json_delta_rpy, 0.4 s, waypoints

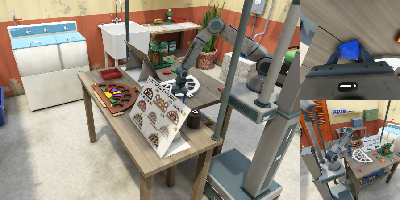R 409 360 17, 1 0 -100, 73 69 1, 66. Base. Camera -684 1229 870, 74 -42 -53, -48 -87 3

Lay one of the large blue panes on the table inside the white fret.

{"arm": {"position": {"x": 1.0, "y": -0.8, "z": -0.2}, "grip": 0.72}}
